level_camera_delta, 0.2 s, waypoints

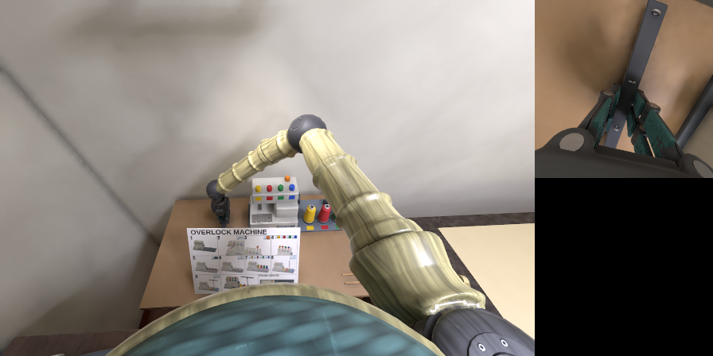R -225 893 574, 0 100 0, 100 0 5, 21. Base. Head -13 46. Camera 921, 0 72 70, 100 0 0

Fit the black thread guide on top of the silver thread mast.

R501485500500502500489 B500500500
